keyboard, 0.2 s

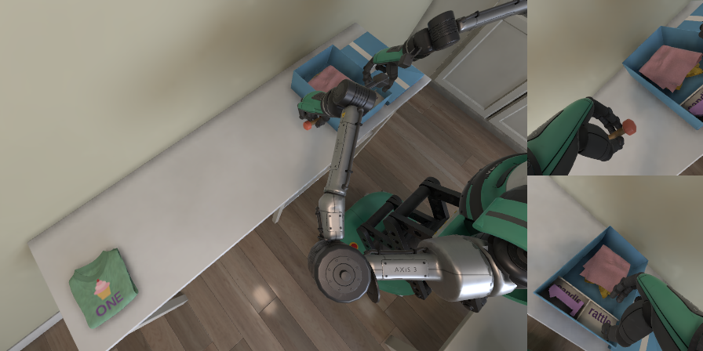R 366 614 534, 14 98 -16, -66 21 72, 44, tips 15 18 124, 24 76 125, 6 76 125, -10 40 66, -22 39 59. L 155 596 383, 7 99 -10, 52 -13 -84, 7, tips 15 -37 124, 23 -58 125, 6 -59 125, -10 -43 56, -22 -42 51. Base. Camera 759, 1 94 34, 100 -1 0

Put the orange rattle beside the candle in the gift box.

R> d15 r2 w23 i1 j1 L> d24 w15 k1 q1 x7
